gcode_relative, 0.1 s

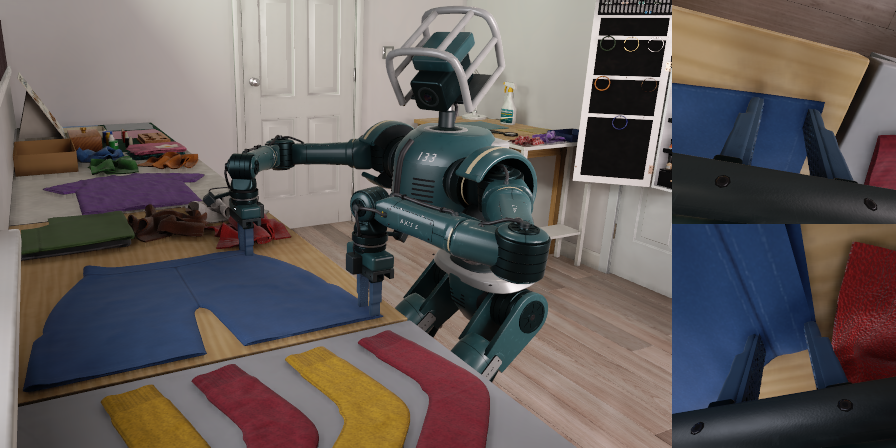R 463 -208 816, 0 -1 -100, -1 -100 1, 36. L 348 212 815, 0 2 -100, 1 100 2, 36. Base. Camera 905 1179 1337, -43 -85 -30, -90 44 1

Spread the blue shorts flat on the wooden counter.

T1 G91 G1 X0.5 Y0.1 Z-1.9
T2 G91 G1 X0.0 Y0.1 Z-1.5
